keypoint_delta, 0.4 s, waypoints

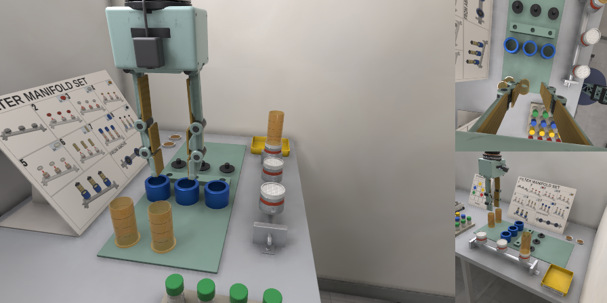R -91 217 413, 1 100 1, 99 -1 -14, 55. Camera 389, 1 43 90, 100 -2 0

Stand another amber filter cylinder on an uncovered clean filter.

R476530471497499498497501500
